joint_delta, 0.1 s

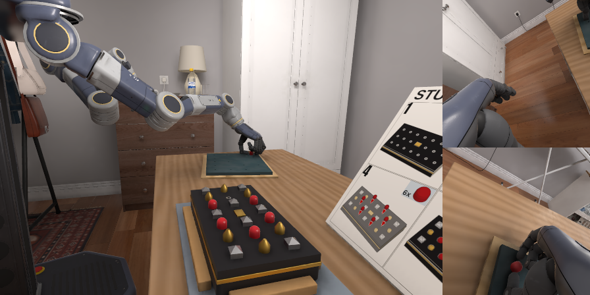R joints 2 60 -40 38 -1 -73 67, 715 -190 12, 1 0 -100, 75 -66 0, 12, tips 17 28 106, 17 66 107, 6 43 74, -10 40 66, -21 39 60. L joints -59 58 65 135 -45 -108 -47, 401 175 194, 0 -1 -100, -100 0 0, 96, tips 15 12 123, 21 -106 124, 4 -106 125, -13 -107 122, -28 -104 102. Torso joints 454. Base. Camera 108 -942 248, 51 83 -21, 85 -52 0

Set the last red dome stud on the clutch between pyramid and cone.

R499500500499500500500496t500504500i500495500m500500500r500500500l500500500 B500500500
